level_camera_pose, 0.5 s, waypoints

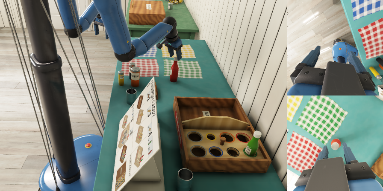R 212 625 1333, 28 93 25, 67 0 -74, 50. L -261 632 1642, 0 100 0, 79 0 -61, 94. Base. Camera 799, 2 57 82, 100 -4 0
R553656583528593525567500426050 L435658660500600500579500439094 B500500500

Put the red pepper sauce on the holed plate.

R555662585528593525567500425050
